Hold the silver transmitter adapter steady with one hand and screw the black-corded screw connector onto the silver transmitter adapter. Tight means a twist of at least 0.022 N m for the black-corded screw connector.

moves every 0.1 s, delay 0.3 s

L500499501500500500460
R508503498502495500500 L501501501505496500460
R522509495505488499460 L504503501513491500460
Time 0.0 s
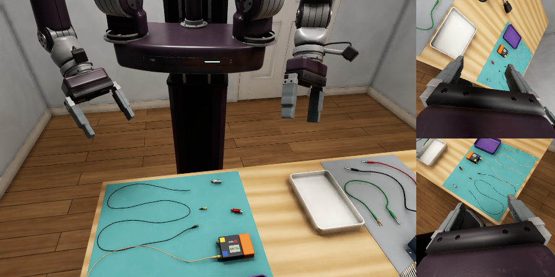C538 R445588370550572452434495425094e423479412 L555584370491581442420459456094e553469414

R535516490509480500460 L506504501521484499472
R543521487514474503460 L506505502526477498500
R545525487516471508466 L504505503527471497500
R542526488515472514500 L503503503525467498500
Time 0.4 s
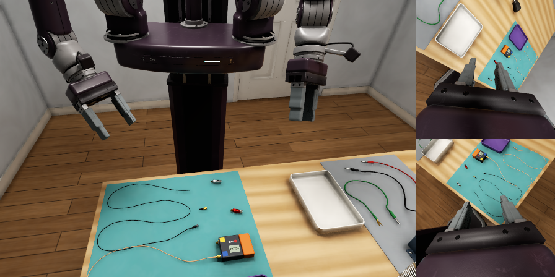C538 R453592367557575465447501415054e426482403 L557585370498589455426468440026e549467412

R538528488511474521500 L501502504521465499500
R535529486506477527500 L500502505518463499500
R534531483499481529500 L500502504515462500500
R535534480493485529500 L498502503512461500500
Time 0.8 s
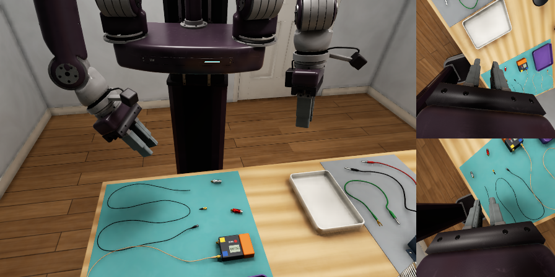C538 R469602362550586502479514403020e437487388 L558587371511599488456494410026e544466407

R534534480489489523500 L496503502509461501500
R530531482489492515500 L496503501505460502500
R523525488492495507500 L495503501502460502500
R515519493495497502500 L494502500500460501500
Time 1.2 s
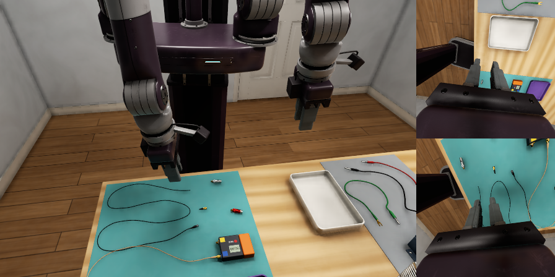C538 R486617354507600507501507400020e469499379 L557589372509598516517514403026e544471396

R507511497 L493502499500460501500
L494503498501460502500
L494503498502460502500
R499499501 L494503499503460502500
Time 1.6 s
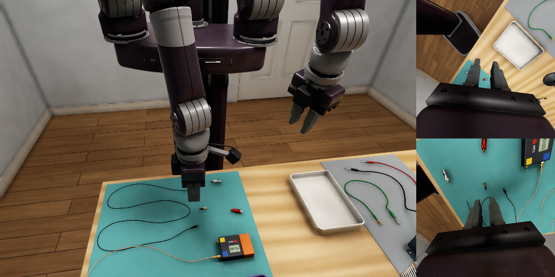C538 R493626349500600500506500400020e477508379 L555590371495598519568517429026e548473394

L493503499503460502500
L493504498504460502500
L493504498506460503500
L493504498507460503500
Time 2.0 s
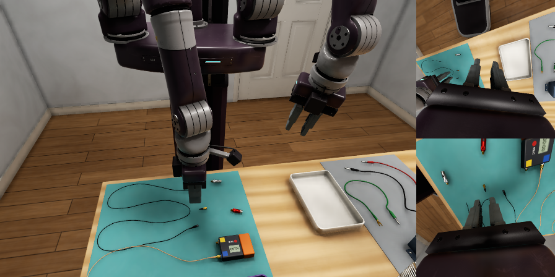C538 R494626349500600500506500400020e477508379 L553592370483597517594521473026e551475393

L492504498508461503500
L491505498508461503500
L491505498509461504500
L491506498511461504500
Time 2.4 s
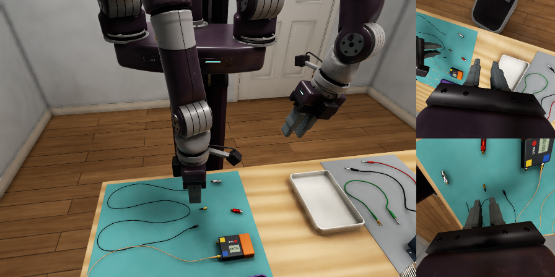C538 R493626349500600500506500400020e477508379 L551594369471595512592524531026e554477392

L490506498512462504500
L489507498512462504500
L489508498512465504500
L489508498512470504500
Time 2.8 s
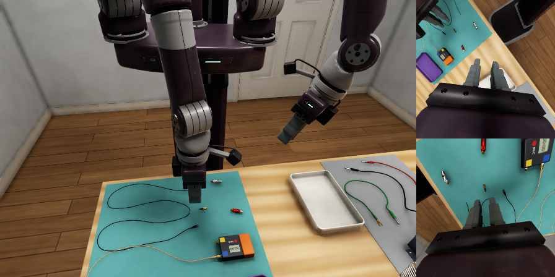C538 R493626349500600500506500400020e477508379 L547597368460591506552518583026e558481390

L490507498510477504500
L491506499507484503500
L494503500503491501500
L497500501501497500500
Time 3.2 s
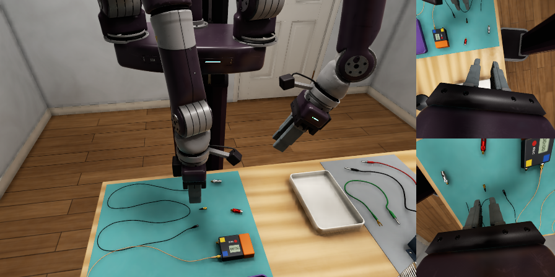C538 R493626349500600500506500400020e477508379 L543600367453588502514505599026e559483388

hold
hold
hold
hold
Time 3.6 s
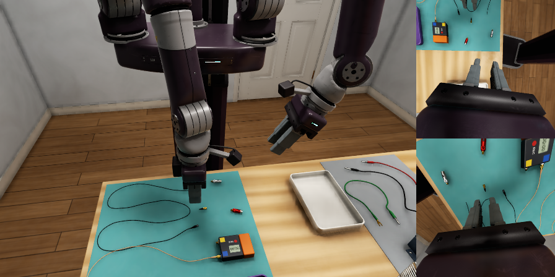C538 R493626349500600500506500400020e477508379 L541602366452588501502500600026e559485386

hold
L498499502
R498499502
hold
R499499501
hold
R501499500
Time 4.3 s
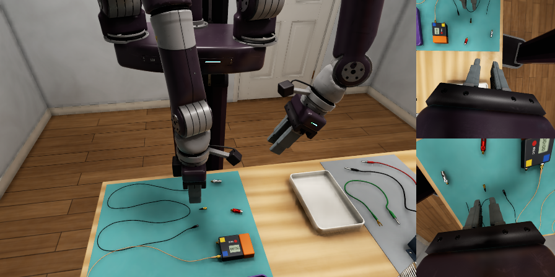C538 R493626350500600500506500400020e477508379 L541602366452588501502500600026e559485386

R508502500500499500500
R514507500
R511519501500499500500
R505526502
R500522502 L499499501
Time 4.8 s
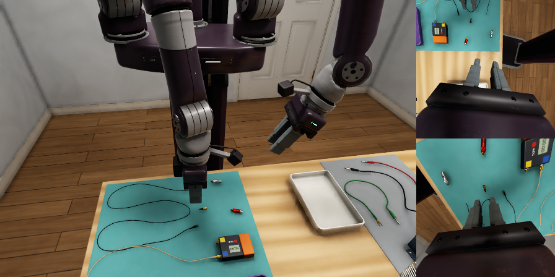C538 R496627349500600500507500400020e479511379 L541602366452588501502500600026e559485386

R497513501
R497505501
hold
hold
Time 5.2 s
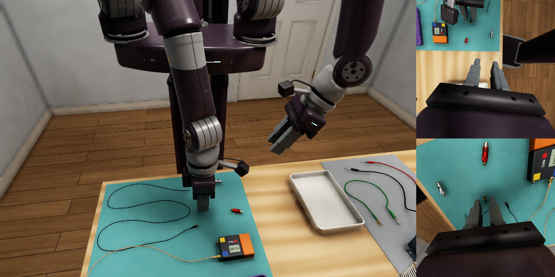C538 R498636349500600500507500400020e480519378 L541602366452588501502500600026e559485386

hold
R499501501
R499503501500499500500
R498504501
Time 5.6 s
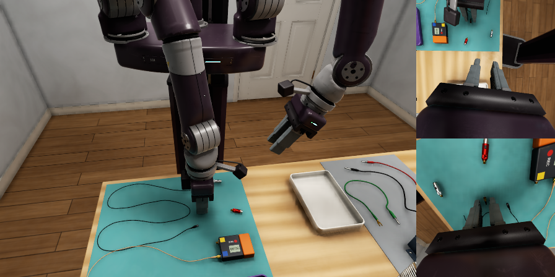C538 R498637349500600500507500400020e480519378 L541602366452588501502500600026e559485386

R497504501
R496504501
R497505501
R499499501
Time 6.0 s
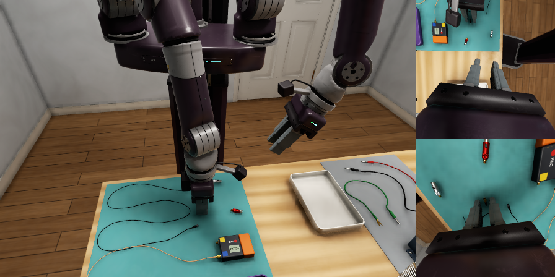C538 R497638349500600500508500400020e480520378 L541602366452588501502500600026e559485386

hold
hold
hold
hold
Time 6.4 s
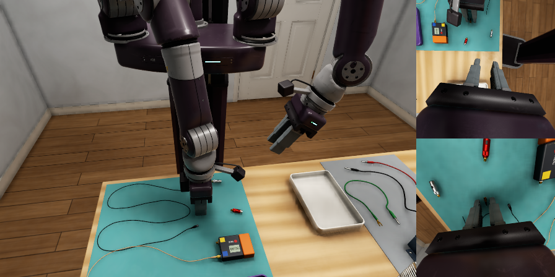C538 R497639350500600500508500400020e480521378 L541602367452588501502500600026e559485386

hold
R500499501500500500480
hold
hold
hold
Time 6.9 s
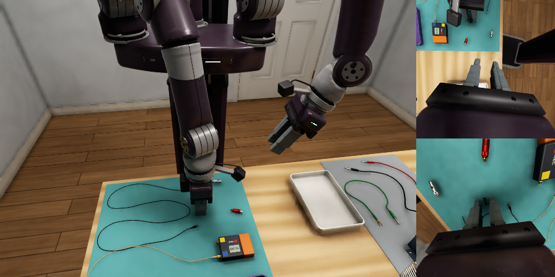C538 R497639349500600500508500400017e480521378 L541602366452588501502500600026e559485386

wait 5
R499493501
R498481500499500499500
R497467498496502497500
R494456496491504494500
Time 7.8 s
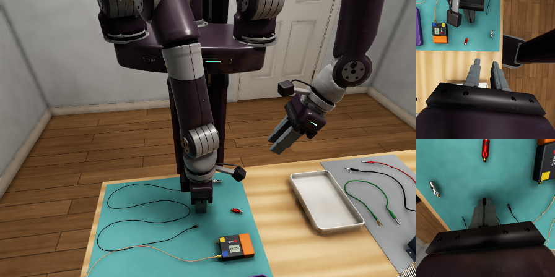C538 R497639349500600500508500400005e480520378 L541602366452588501502500600026e559485386

R491450493485506491500
R487449489478507489500
R484452486473508489500
R481457485470508492500
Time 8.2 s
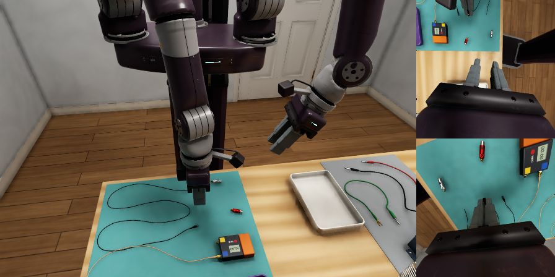C538 R495624348506599490504490401005e475503382 L541602366452588501502500600026e559485386

R476462484469508497500
R476465484468507500500
R475467484467506503500 L493501502500500501500
R474469485467506507500 L478504504500500503500
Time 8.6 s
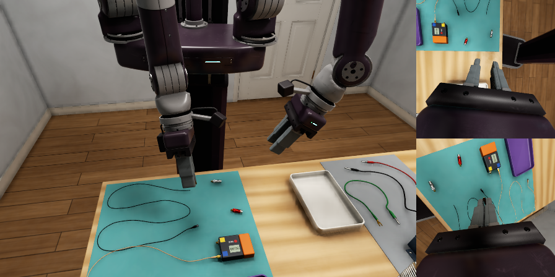C538 R489605342516586452490454412005e469489389 L541602367452588501502500600026e559485386

R474471487467506509500 L463510506500499504500
R473473487468506511500 L451518506499497504500
R473476488469507512500 L448527506498495503500
R473478489469508513500 L451535507497495499500
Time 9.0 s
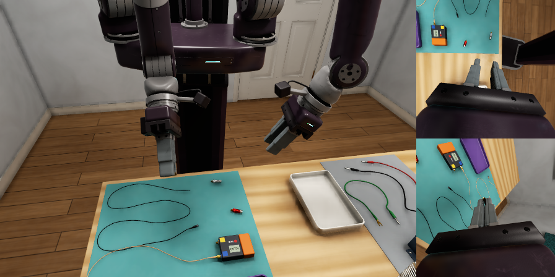C538 R480593337509562422487423438005e470490391 L537603367450587501503500600026e558486385

R474481490471508513500 L461540507498497495500
R476485492475508512500 L472540507500501495500
R480489494480508509500 L483535506500503497500
R485493497486506506500 L491526505500502499500
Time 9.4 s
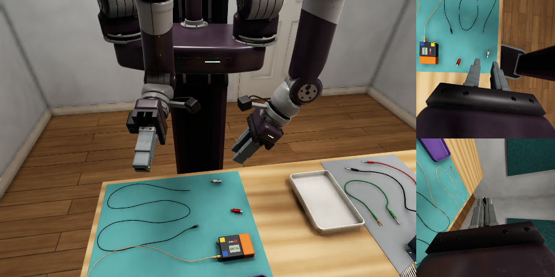C538 R468582331491518402500402482005e473506386 L515616370448586497497502600026e541500380

R491496499491504504500 L496516503501501500500
R495498500
Re507506483 L500501501
R499499501499500500500
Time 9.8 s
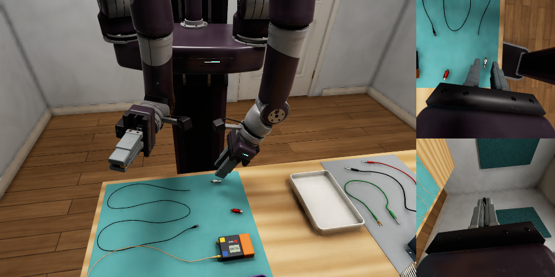C538 R460578328481492402511401506005e472515383 L508630372452587500500500600026e536511377

hold
hold
L499500501
L499503501
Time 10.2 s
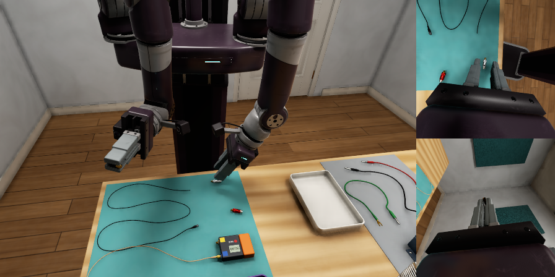C538 R460578328480489403513401508005e472516383 L508631372452587500500500600026e536511377

L499504501
L499505501
L499505500
L499504500
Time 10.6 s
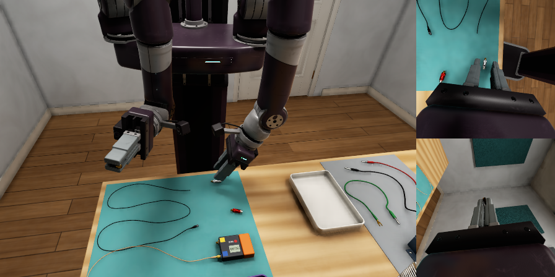C538 R460578328480489403513401508005e472517383 L508632372452587500500500600026e536512376

L499504501500501500500
L498505501
L498505500
L499504500
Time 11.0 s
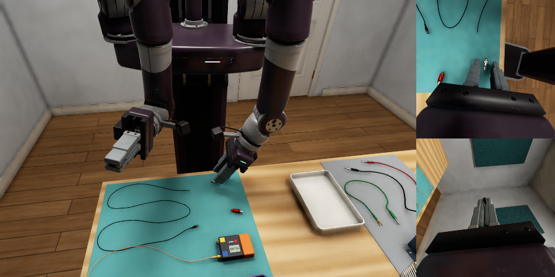C538 R460578328480489403513401508005e472516383 L508634371451587500500500600026e536514376

L499504501
L499504501
L499504501
L500505502
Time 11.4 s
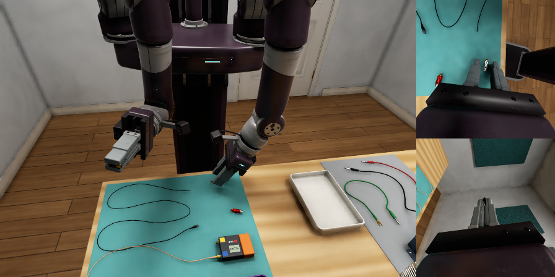C538 R460578328480489403513401508005e472516383 L507636371451587501501499600026e535517375

L500505502
L500504502
L500499501
hold
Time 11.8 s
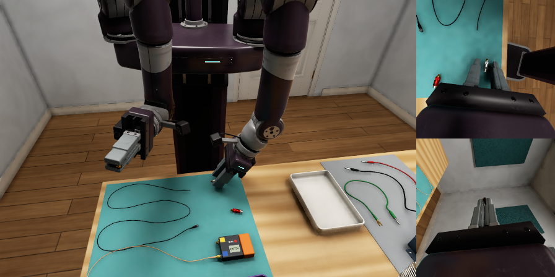C538 R460578328480489403513401508005e472516383 L507639372451587501501500600026e535519375

hold
hold
hold
hold
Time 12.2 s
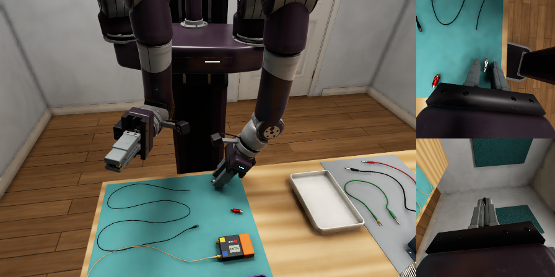C538 R460578328480489403513401508005e472517383 L507638371451587501501500600026e535519375

L499499501500500500474
hold
hold
hold
L499495499
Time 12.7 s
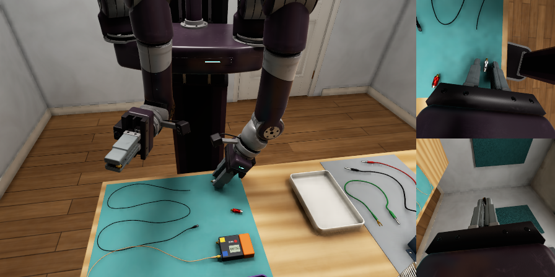C538 R460578328480489403513401508005e472516383 L507638372451587501501500600010e535519375

L498486494
L496476485499501500500
L493471473499501501500
L491470464500501502500
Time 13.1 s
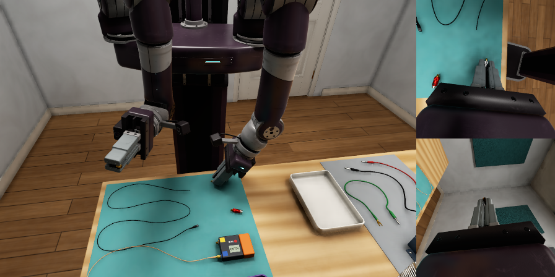C538 R460578328480489403513401508005e472517383 L507638371451587501501500600009e535518375

L490471459501501503500
R502500500 L489472458500502503500
R508503501498500500500 L488472459500502503500
R515507501496500500500 L488470460500501504500
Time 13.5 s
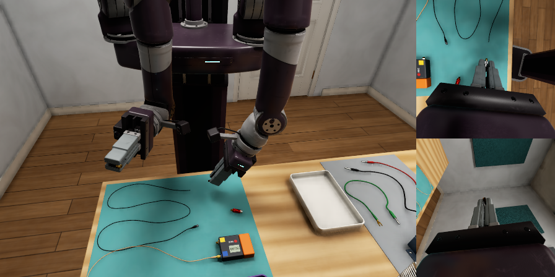C538 R460578328480489403513401508005e472517383 L504625359450587501502500600009e533506372

R522510500495499500500 L488469461500501504500
R526511499494499500500 L487466463499501503500
R528512500492499501500 L486463467499501503500
R526512500492499501500 L486461474500501503500
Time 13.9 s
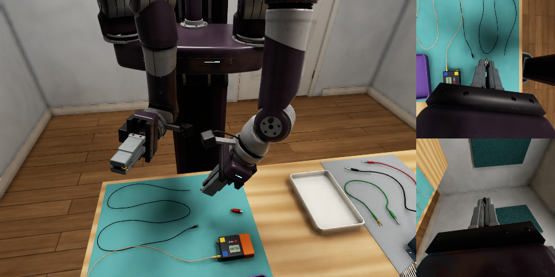C538 R463580328480487403513401511005e475520384 L500615343447585503505500600009e532502370

R523510501494499500500 L488463482500501503500
R519508500496499500500 L490467490
R513506501 L493475496
R508503501499500500500 L495484499500501501500
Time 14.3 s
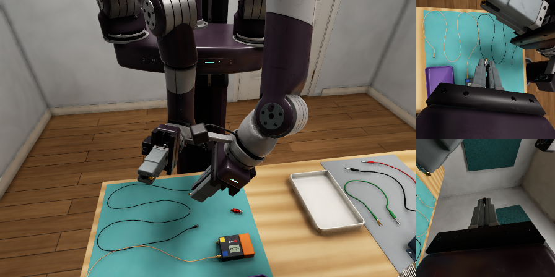C538 R474585327481476405514403521005e483531386 L494600329444583503506500600009e530497370

L497493500
L499498501
hold
hold
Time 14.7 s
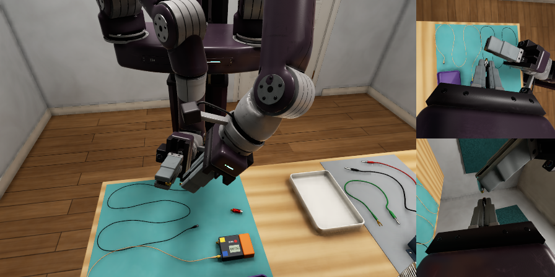C538 R481588327481472406514404525005e486537388 L491589326442581504507500600009e529492372

hold
R501499502
R502498502 L499499501
R504498502
R505498502
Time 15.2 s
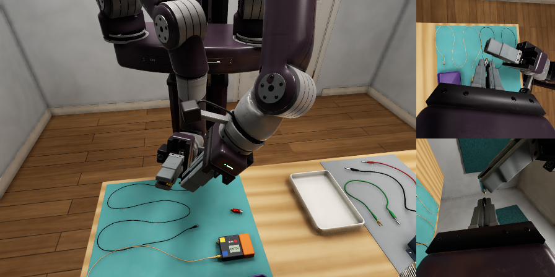C538 R481588327481472406514404525005e486537388 L491589326442581504507500600009e529492372

R504499502500501499500
R502499501
R501499501500500500500
hold
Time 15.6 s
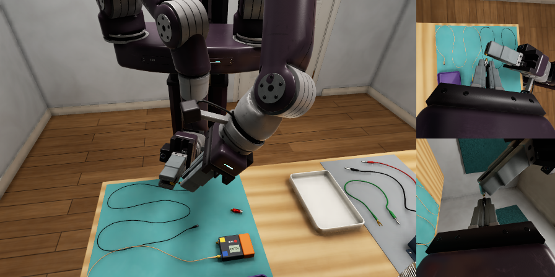C538 R482588327481472406513404525005e488536389 L491589326442581504507500600009e529492372

hold
hold
hold
hold
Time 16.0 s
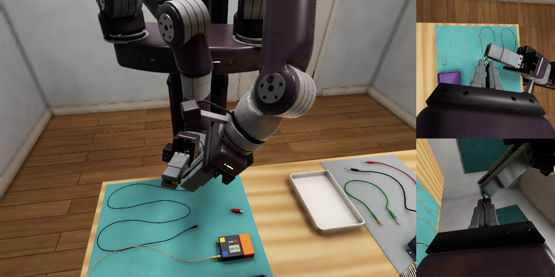C538 R483588327481473406513404525005e488536390 L491589326442581504507500600009e529492372

R500499502
hold
R500500502
R501500501
hold
R501499501
R501499501
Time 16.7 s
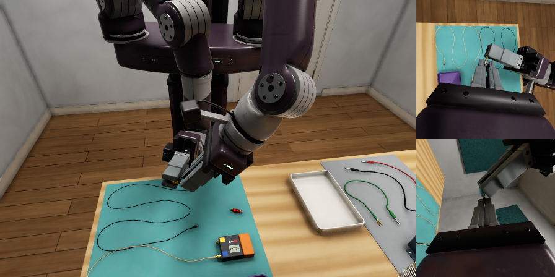C538 R483588327481473406513404525005e488536390 L491589326442581504507500600009e529492372

R501499501
R502499501
R499499501 L499499501
hold
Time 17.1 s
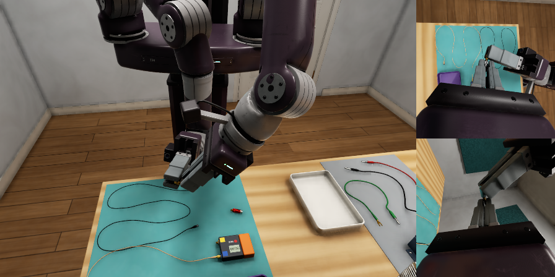C538 R484588327480473406513404525005e489537390 L491589326442581504507500600009e529492372

hold
hold
hold
hold
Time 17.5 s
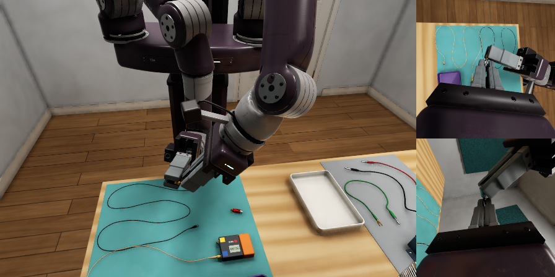C538 R484588327481473406513404525005e489537390 L491589326442581504508500600009e529492372

R500499501507501499500
R500499501515502499500
R500499501519502499500
R499499501519502499500
R499499501519503499500
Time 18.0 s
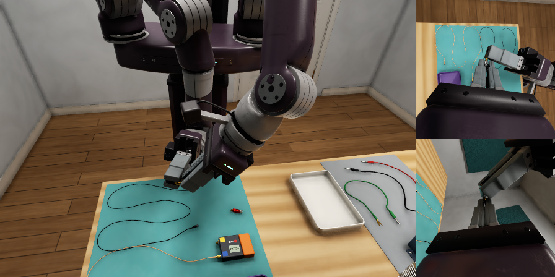C538 R484588327479483404513402515005e490531391 L491589326442581504507500600009e529492372

R499500501519503498500
R499500501519503498500
R499499501518502499500
R497499501511501499500
